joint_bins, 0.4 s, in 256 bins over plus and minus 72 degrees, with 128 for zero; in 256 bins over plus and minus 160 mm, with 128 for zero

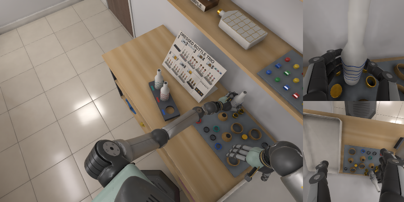R joints 144 31 -123 116 -69 39 79, 458 -161 385, 0 0 -100, 0 100 0, 126, tips 0 -75 145, 23 74 147, 0 74 147, -23 74 147. L joints 38 -7 -8 48 -13 -16 89, 855 21 110, 86 -38 -34, -40 -92 0, 51, tips 0 35 144, 23 -34 146, 0 -34 147, -23 -34 146. Torso joints 762. Base. Camera 142 42 1155, 29 32 -90, 70 -71 -3

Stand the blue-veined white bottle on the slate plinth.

128 128 128 128 128 128 128 255 128 128 128 128 128 128 128 128 128 128 128 128 128 128 128 129 128 127 128 73 128 128 128 128 128 128 128 128 128 128 128 128 128 128 128 128
